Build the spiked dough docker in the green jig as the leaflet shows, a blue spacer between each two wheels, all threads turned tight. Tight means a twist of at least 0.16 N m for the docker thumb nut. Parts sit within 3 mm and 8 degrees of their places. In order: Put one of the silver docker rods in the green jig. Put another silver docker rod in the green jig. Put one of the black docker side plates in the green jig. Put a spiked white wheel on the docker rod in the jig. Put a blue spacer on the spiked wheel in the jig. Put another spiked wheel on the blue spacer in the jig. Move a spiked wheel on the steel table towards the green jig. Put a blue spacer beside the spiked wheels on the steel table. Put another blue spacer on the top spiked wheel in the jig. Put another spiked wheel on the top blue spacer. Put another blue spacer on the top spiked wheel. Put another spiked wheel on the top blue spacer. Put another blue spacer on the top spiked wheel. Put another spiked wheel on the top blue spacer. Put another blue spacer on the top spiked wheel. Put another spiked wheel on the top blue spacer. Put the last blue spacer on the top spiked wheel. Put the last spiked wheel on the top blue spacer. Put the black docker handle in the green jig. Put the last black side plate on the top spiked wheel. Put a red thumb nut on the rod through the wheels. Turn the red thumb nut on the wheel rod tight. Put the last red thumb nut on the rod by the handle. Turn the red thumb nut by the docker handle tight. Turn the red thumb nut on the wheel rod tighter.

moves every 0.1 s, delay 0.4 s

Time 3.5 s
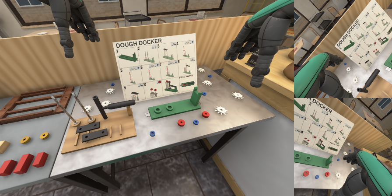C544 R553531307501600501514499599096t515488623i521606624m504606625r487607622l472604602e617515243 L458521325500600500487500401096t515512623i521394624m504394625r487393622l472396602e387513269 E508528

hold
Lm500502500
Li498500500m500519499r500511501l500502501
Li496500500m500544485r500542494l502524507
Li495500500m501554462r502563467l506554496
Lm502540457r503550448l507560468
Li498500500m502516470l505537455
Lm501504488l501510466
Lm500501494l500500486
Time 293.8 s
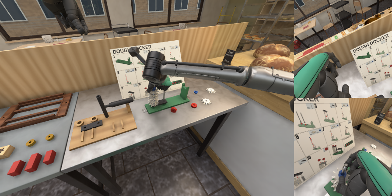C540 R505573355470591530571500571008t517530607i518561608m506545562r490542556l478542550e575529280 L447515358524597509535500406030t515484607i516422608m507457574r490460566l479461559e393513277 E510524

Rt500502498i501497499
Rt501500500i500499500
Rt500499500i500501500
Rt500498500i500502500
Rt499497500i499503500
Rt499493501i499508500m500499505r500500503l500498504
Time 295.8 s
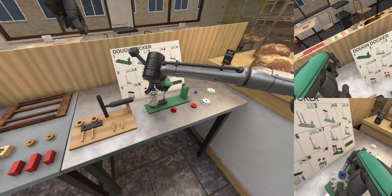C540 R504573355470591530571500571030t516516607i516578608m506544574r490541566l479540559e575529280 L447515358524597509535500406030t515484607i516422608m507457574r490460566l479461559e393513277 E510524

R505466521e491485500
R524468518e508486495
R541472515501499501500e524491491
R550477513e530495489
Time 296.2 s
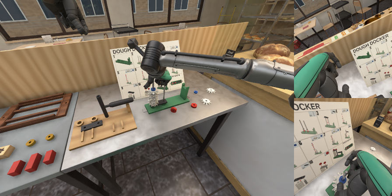C540 R503563360470591530571500571030t516516607i516578608m506544574r490540566l479540559e571525281 L447515358524597509535500406030t516484607i516422608m507457574r490460566l479461559e393513277 E510524

R553486513e530499488
R554499513500499500500e529503488
R553512513500499500500
R551521513501499500500
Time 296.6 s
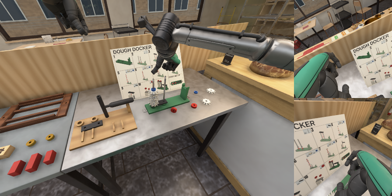C540 R518552366469590530570500571030t516516607i516578608m506544574r490540566l479540559e578521278 L447515358524597509535500406030t516484607i516422608m507457574r490460566l479461559e393513277 E510524

R549526512501499500500
R548528512
R548528512500499501500e518513489
R548528512e515512490
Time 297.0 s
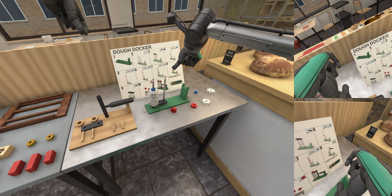C540 R540555372469590529569500572030t516516607i516578608m506544574r490540566l479540559e590525273 L447515358524597509535500406030t516484607i516422608m507457574r490460566l479461559e393513277 E510524

R549528511501499500500e513513491
R549528511
R549527512501499500500
R548528512
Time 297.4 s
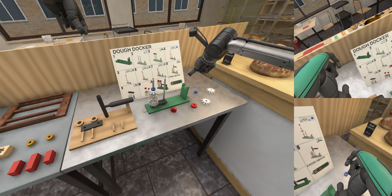C540 R561567377468590529568501574030t516516607i516578608m506544574r490540566l479540559e598531268 L447515358524597509535500406030t515484607i516422608m507457574r490460566l479461559e393513277 E510524

R546529512501499500500
R542530511
R532530508
R518530504e493511504
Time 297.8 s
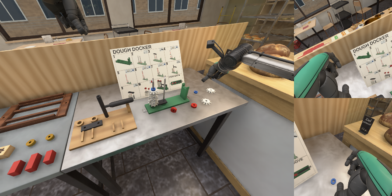C540 R582579382467590528566501575030t516516607i516578608m506544574r490540566l479540559e600537266 L447515358524597509535500406030t515484607i516422608m507457574r490460566l479461559e393513277 E510524

R507523502e495507502
R502511501
hold
hold
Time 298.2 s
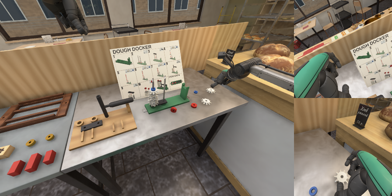C540 R595593385467590528566501575030t516516607i516578608m506544574r490540566l479540559e598543268 L447515358524597509535500406030t515484607i516422608m507457574r490460566l479461559e393513277 E510524

hold
hold
R500501501500496500500
R500503502500492500500
R501506503500489500500
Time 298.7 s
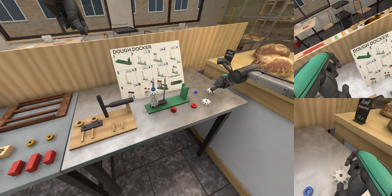C540 R596596386467590529566500575030t516516607i516578608m506544574r490540566l479540559e597544268 L447515358524597509535500406030t516484607i516422608m507457574r490460566l479461559e393513277 E510524

R502507504500487500500
R502507504501487500500
R501508503501488500500
R500510502
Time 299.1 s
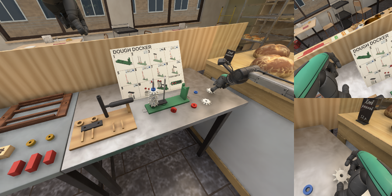C540 R596597386464590525558500582030t516516607i516578608m506544574r490540566l479540559e595546269 L447515358524597509535500406030t516484607i516422608m507457574r490460566l479461559e393513277 E510524

R499513500
R500509500
hold
hold
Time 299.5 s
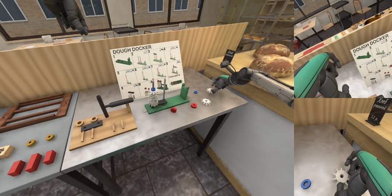C540 R596601387460590519544500590030t516516607i516578608m506544574r490540566l479540559e587548274 L447515358524597509535500406030t516484607i516422608m507457574r490460566l479461559e393513277 E510524

hold
Rt501505499i501494500
Rt501511499i501489500
Rt501511499i501489500
Rt500501499i500499499r500500499
Rt499494500i500499500r500501500
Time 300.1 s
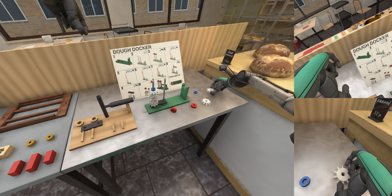C540 R596603388460590520544500590030t516516607i516578608m506544574r490540566l479540559e586549274 L447515358524597509535500406030t516484607i516422608m507457574r490460566l479461559e393513277 E510524

Rt500497500i501497499m500500499r500500499
Rt500502500i501494499m500500497r500500497l500500498
Rt500505499i501494498r500500497
Rt500501500i499500501m500500502r500500501l500499501
